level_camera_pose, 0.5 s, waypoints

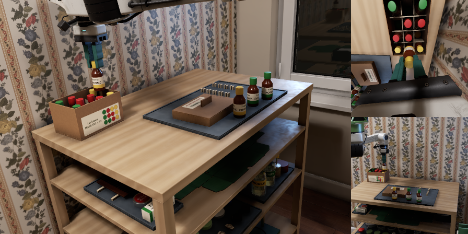R -277 217 1027, 0 100 0, -88 0 48, 23. Base. Camera 412, -3 38 92, 100 8 0
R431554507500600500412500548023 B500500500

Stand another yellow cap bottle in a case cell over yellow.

R431567507500600500412500548000
